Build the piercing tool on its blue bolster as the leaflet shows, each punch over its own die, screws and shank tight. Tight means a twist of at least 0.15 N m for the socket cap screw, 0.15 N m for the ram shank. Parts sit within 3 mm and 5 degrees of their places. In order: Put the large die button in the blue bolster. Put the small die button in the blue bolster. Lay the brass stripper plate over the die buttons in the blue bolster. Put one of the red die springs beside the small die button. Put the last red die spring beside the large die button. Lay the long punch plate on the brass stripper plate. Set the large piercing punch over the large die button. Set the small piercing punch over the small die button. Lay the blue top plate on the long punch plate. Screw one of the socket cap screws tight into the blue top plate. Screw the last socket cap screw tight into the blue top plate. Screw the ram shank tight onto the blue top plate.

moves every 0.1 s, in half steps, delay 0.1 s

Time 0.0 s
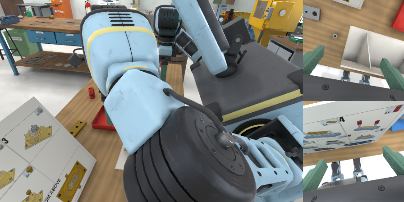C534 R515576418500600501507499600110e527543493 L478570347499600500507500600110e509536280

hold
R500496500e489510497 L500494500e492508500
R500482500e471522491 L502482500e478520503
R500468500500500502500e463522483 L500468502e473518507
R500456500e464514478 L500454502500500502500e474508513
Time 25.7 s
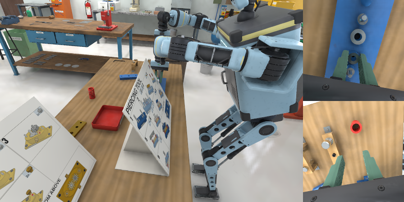C534 R521594571500600500599500488037e594548601 L516624494497598480401499512021e532552431

L500510500
hold
hold
L500502500500500500510
hold
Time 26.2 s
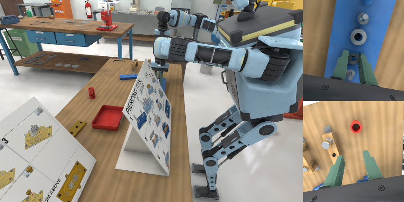C534 R521594571500600500599500488037e594548601 L516626494497598480401499512021e532553431

hold
hold
L500500500
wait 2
L500480500
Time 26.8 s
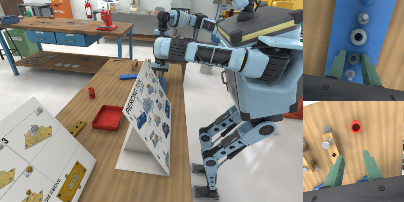C534 R521594571500600500599500488037e594548601 L516626494497598480401499512031e532553431

L500458500499500498500
L500434500e501458497
L500424500500500500539
L500430500
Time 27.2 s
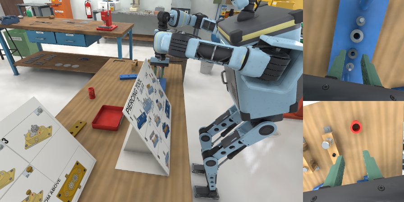C534 R521594571500600500599500488037e594548601 L515615494497598480401500512031e532548431

L502452499
L500472500
hold
hold
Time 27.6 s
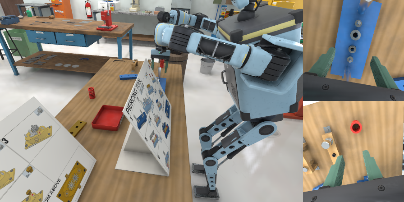C534 R521594571500600500599500488037e594548601 L516606494497598480401500512070e533541430

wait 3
B503501500
B513504500
B527508500
B540511501
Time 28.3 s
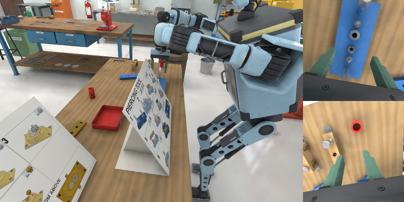C534 R520594571499600500599501488037e591548601 L514606493497598480401499512070e530541430

B550513501
B555515501
B557516501
B556516501
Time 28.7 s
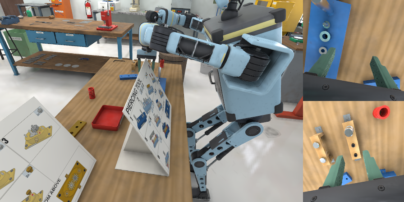C534 R498594568500600500599500488037e570548598 L492606490497598480401500511070e509541426

B550514501
B541511501
B529508500
B515504500
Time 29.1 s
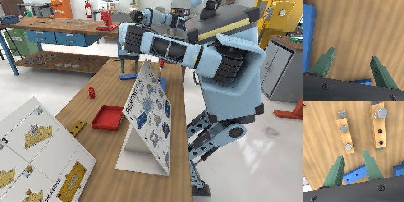C534 R472594564500600500599500488037e544548594 L467607486498598480401500511070e484541422

hold
hold
hold
hold
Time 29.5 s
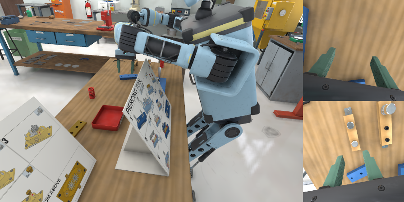C534 R471594563500600500599500488037e543548594 L466606486498598480401500511070e483541422

hold
hold
hold
hold
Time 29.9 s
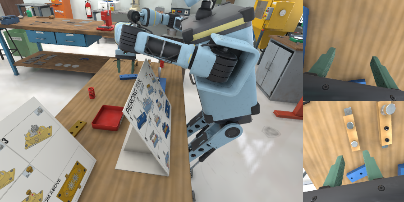C534 R471594563500600500599500488037e543548594 L466606486498598480401500511070e483541422

hold
L489498478502500499500
L479494452502502499500
L465490423504504499500
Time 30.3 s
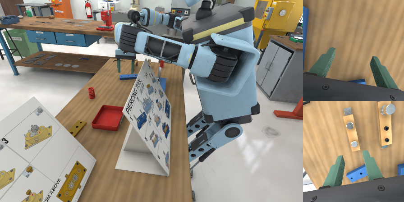C534 R471594564500600500599500488037e543548594 L465606484498598480401500511070e482541420

L458488404506504498500
L451486396508504500500
L450486394508504498500
L452486393506504498500
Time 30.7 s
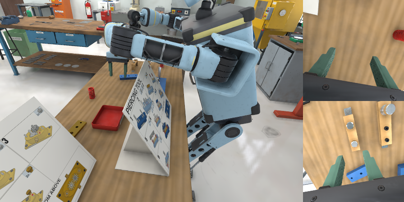C534 R471594563500600500599500488037e543548594 L454603462497599486401500515070e478539394

L452486393506504498500
L452484393506504498500
L450486394506504498500e517496415
L451486396506504500500e520498423
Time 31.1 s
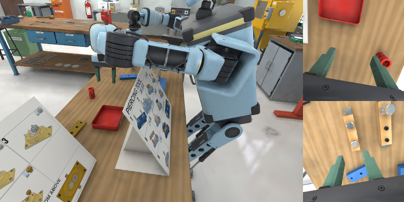C534 R471594563500600500599500488037e543548594 L445600441498599490402500517070e479539378

L453486395506504500500e522500428
L452486393506504498500e522504437
L450486392506504498500e523504445
L451486396508504498500e521504454
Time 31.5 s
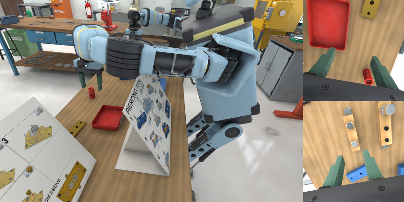C534 R471594563500600500599500488037e543548594 L434597418499600495402500521070e484539362

L453486402506504500500
L462490420504502499500
L473492441502502499500
L486496469
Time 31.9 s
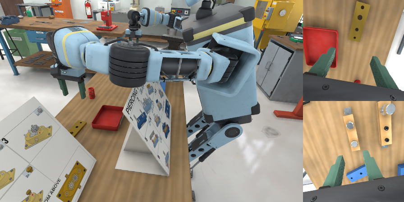C534 R471594563500600500599500488037e543548594 L423594395500600500403500523070e487540353

L497498490500500500500
L500500500
hold
hold
Le503484501
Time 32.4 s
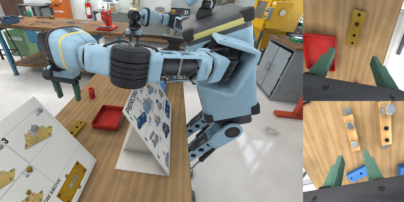C534 R471594563500600500599500488037e543548594 L422594393500600500403500524070e488540353

Le504468505
Le504464507
Le502462508
Le505466509
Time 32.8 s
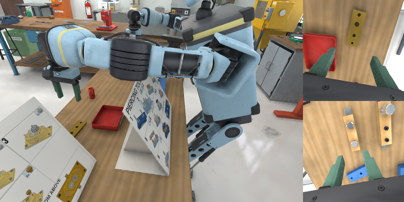C534 R471594563500600500599500488037e543548594 L422594393500600500403500524070e488533354

Le505464511
Re500498500 L499500498e505462515
Le505450524
L497496499501498502500e507456521
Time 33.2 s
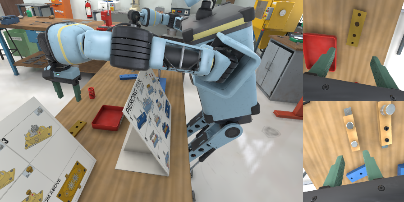C534 R471594563500600500599500488037e543547594 L422594393500600500403500524070e489525357

Le504478511
hold
hold
hold
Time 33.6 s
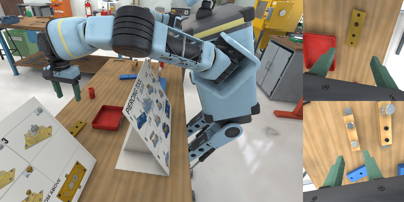C534 R471594563500600500599500488037e543548594 L422594393500600500403500523070e489523359

L500498500
hold
L500508500
L500528500e492520496
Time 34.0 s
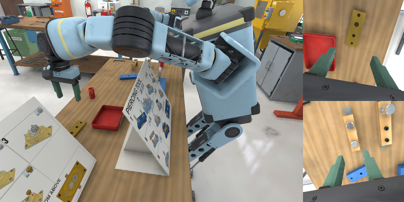C534 R471594564500600500599500488037e543548594 L422594393500600500403500523070e489523359

L502552499e488540489
L503572501500502500500e486560483
Re500504500 L502576499e489564485
L502562499
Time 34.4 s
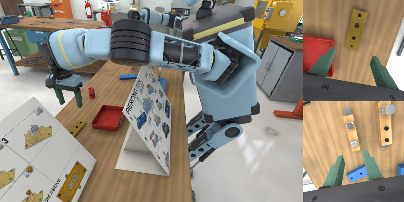C534 R471594563500600500599500488037e543548594 L422607393500600500403500524070e487534356

L498536501
L503524501
hold
hold
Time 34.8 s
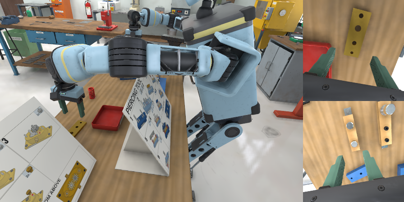C534 R471594563500600500599500488037e543548594 L422614393500600500403500524070e486537356

hold
L497524490
L493550479
L492570473
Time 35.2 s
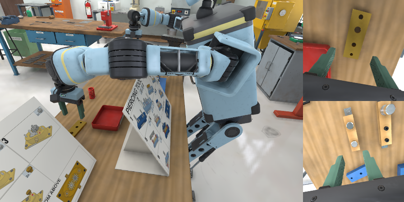C534 R471594564500600500599500488037e543548594 L422617392500600500403500524070e486538356

L492572475
L495562485
L499542496
L501520502
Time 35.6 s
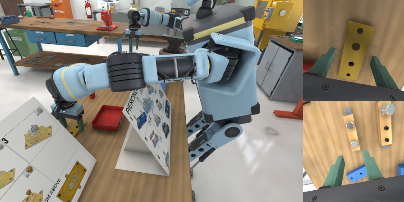C534 R471594563500600500599500488037e543548594 L421632387500600500403500524070e485547356

hold
hold
L500500500500500500460
L499500498500500500460
L500500500500500500460
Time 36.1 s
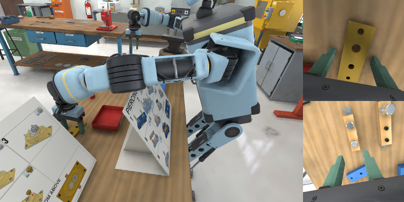C534 R471594563500600500599500488037e543548594 L421633387500600500403500524056e485548357

L500500500500500500460
L500500500500500500460
L500500500500500500490
L500500500500500500490
L500500500500500500490
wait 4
L501474504
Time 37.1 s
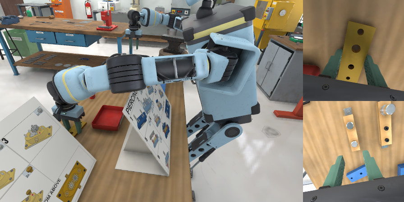C534 R471594563500600500599500488037e543548594 L421633387500600500403500524044e485548357

L504448513
L513436548e500456506
L529442585499498498500e495456523
L538452610499496498500e490462535
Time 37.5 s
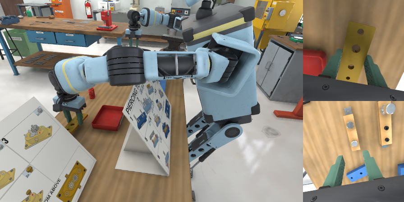C534 R471594563500600500599500488037e543548594 L423624394500600500403500524044e485543357

L538458616500494500500e485466547
L541468617e485472553
L541468617500496500500e485474559
L539466618500496500500e487474565
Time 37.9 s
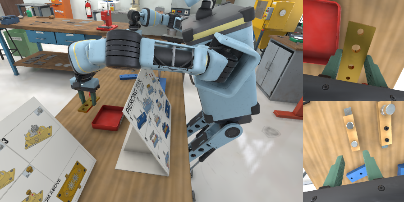C534 R471594563500600500599500488037e543548594 L432615420500600500402500521044e483535366

Re500496500 L541468617500496500500e489478571
L539466618500496500500e492476576
L538464616500494500500
L540470615
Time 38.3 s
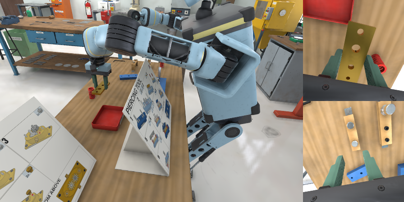C534 R471594563500600500599500488037e543548594 L441608445500600499401500517044e480530382

L539466618500496500500
L538466616501496502500
L536468610501496502500e513490588
L531474591502496499500e515492575
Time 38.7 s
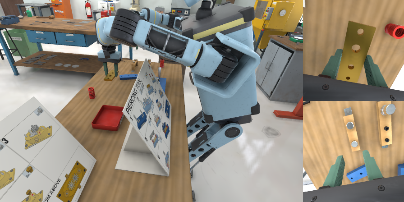C534 R471594563500600500599500488037e543548594 L450601474500600499401500513044e481527406

L522480564
L510490532
L503494510
hold
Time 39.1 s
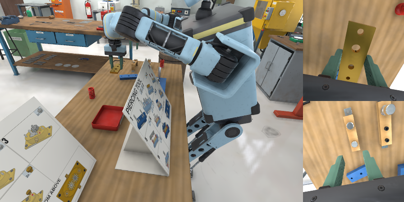C534 R471594564500600500599500488037e543548594 L454599483500600500401500512044e483527413

hold
L500498500 B499500500
B492498500
B480494500
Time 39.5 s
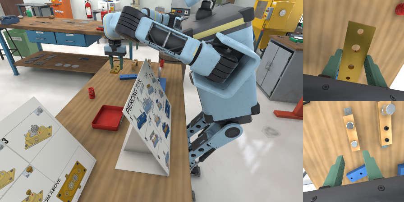C534 R471594563500600500599500488037e543548594 L454599482501600500401501512044e483527413

B467490500
B456487499
B447485499
B443484499
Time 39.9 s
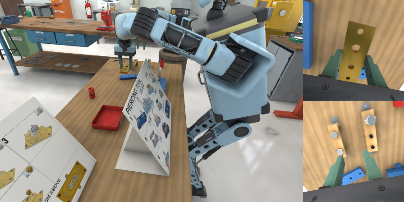C534 R487594566500600500599500488037e556548596 L470599485501600500401501512044e497527416

B443484500
B447485500
B454487499
B464490499
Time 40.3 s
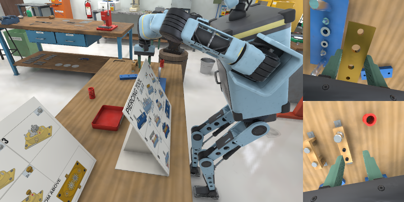C534 R516594570499600500599501488037e587548600 L498599490500600500401500513044e527527420

B476493500
B490497500
hold
hold
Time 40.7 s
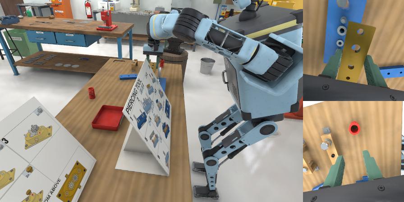C534 R522594572499600500599501488037e594548601 L505599491500600500401500513044e534527421

hold
hold
hold
hold
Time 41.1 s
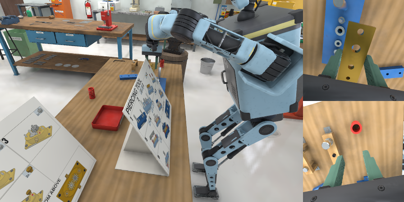C534 R521594571500600500599500488037e594548601 L504599490500600500401500513044e533527421

hold
hold
hold
L502526499
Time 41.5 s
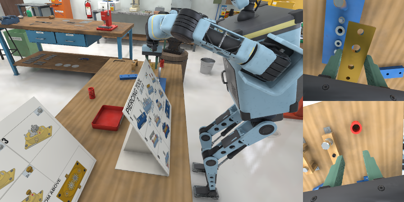C534 R521594571500600500599500488037e594548601 L504599490501600500401501513044e533527421

L499556498
L499570498500498500500
L499562498501498502500
L502538499
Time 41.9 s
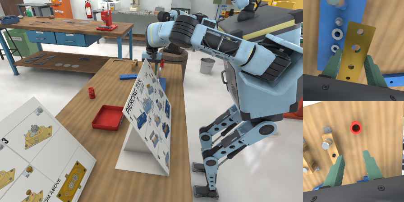C534 R521594571500600500599500488037e594548601 L504611490500600500401500512044e532533422

hold
L500496500
hold
L504498499
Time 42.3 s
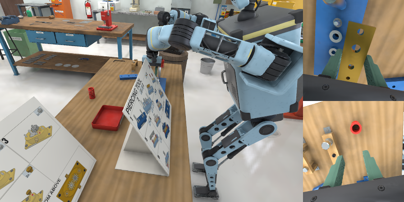C534 R521594571500600500599500488037e594548601 L504614490500600500401500512044e532535422

L524498497
L542498495
L551502494
L548506493
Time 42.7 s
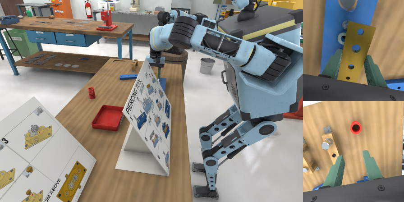C534 R521594571500600500599500488037e594548601 L510615489499600500401499512044e531533420

L530512497
L508514499
L500514500
L500510500e501500504
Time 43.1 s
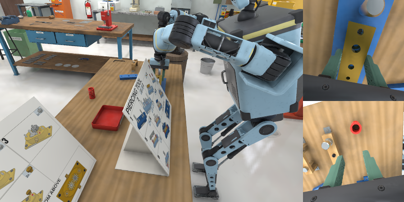C534 R521594571500600500599500488037e594548601 L515618489500600500401500512044e531533419

L500510500
L500512500
L500516500
L500514500
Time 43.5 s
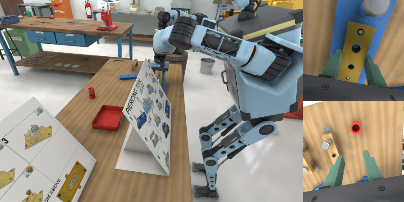C534 R521594571500600500599500488037e594548601 L515622489500600500401500512044e531534421

L499508498
hold
hold
hold
L502506499500500500510
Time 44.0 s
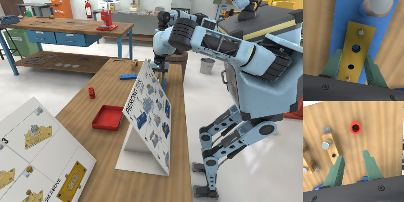C534 R522594571500600500599500488037e594548601 L515622489500600500401500512044e531535421

hold
hold
hold
hold
hold
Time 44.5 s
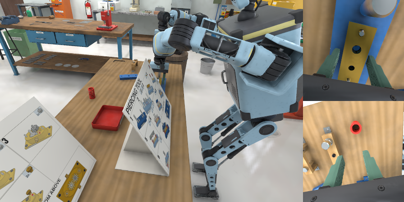C534 R521594571500600500599500488037e594548601 L515623489500600500401500512054e531535421

R509514508500492500522 L499472498
R519532515500484500500 L499442492
R528550521500480500500 L502420466
R528560523500478500500 L505412437
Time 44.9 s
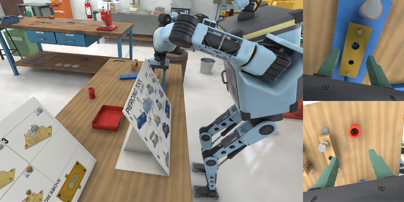C534 R524599574500600500600500496059e596549602 L515615487500600500401500512054e531532419

R519556515500484500500 L507412416e514432412
R509544508500492500500 L507416403499500498500
R503524501 L506418400
R500510500 L508418399
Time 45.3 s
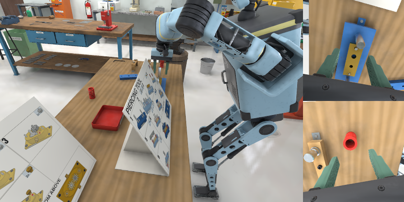C534 R528610576500600499600500506059e601553604 L516593466499600501401499512054e535515394

R500500500 L508420401
L508418401e545466404
L508418401
L508418401e542500407
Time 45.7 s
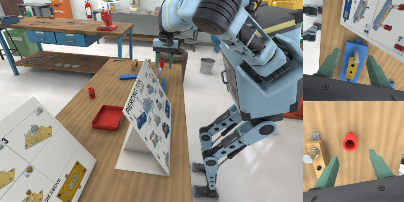C534 R528610577500600499600500506059e601553604 L518578447499600501401499512054e542510378

L507420401e537518411
L504424406e534522422
L505436423499502498500
L503456444
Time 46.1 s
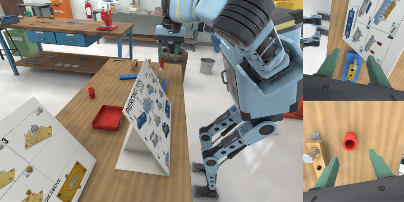C534 R528610576500600500600500505059e601553604 L519559424499600501401499512054e552512355

L501478470
hold
hold
hold
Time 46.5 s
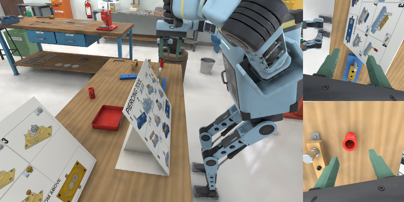C534 R528610577500600500600500505059e601553604 L519556421500600500401500512054e554512352

R495518512502500499500 L500500500
R492538521
R493552519
R497556509
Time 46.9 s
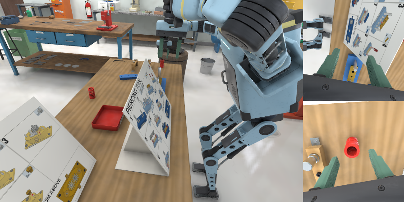C534 R527616579500600500600500505059e601554604 L519556420500600500401500512054e554512353

R499548503
R500534500
R500518500
hold
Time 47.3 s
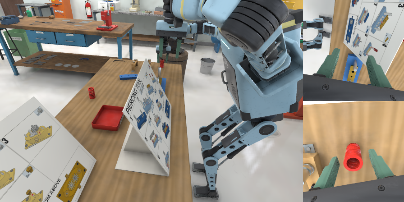C534 R526625580500600500600500505059e600558604 L519556421500600500401500512054e554512353

hold
hold
R500500500500500500460
R500500500500500500460
R500500500500500500460
